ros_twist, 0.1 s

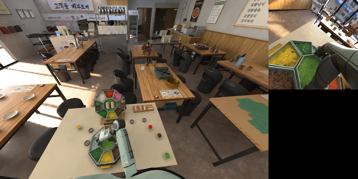R 188 407 861, 0 -1 -100, -68 73 -1, 115, tips 19 -17 145, 27 128 148, 5 128 149, -16 127 145. Base. Head 38 40. Camera 97 53 1684, 60 47 -64, 61 -79 0

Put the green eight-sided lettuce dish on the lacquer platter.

twist: {linear: {x: -0.001, y: 0.003, z: -0.011}, angular: {x: 0.00, y: 0.00, z: 0.00}}
gripper: {position: 0.111}
thumb: {thumb_x: 0.009, thumb_y: -0.052, thumb_z: -0.014}
index: {index_x: 0.002, index_y: 0.060, index_z: -0.015}
middle: {middle_x: 0.000, middle_y: 0.025, middle_z: -0.007}
ring: {ring_x: 0.000, ring_y: 0.020, ring_z: 0.000}
cmd_vel: {linear: {x: 0.000, y: 0.000}, angular: {z: 0.00}}
head: {pan: 0.00, tilt: 0.00}
